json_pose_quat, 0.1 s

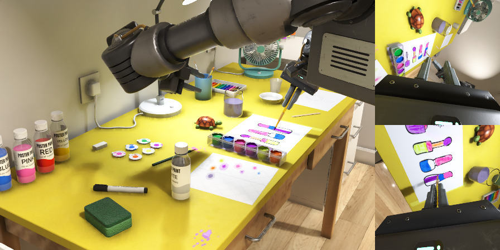R 509 -205 95, 32 14 -94, 85 38 35, 6. L 626 54 178, 5 -88 -47, 27 -44 86, 33. Camera -398 806 591, 75 -53 -40, -57 -82 1
{"right": {"position": [0.509, -0.205, 0.095], "rotation": [0.100, 0.536, 0.825, 0.149], "gripper": 0.006}, "left": {"position": [0.626, 0.054, 0.178], "rotation": [0.515, 0.846, 0.127, -0.048], "gripper": 0.033}}

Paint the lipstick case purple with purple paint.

{"right": {"position": [0.493, -0.208, 0.094], "rotation": [0.097, 0.535, 0.826, 0.146], "gripper": 0.000}, "left": {"position": [0.625, 0.054, 0.178]}}
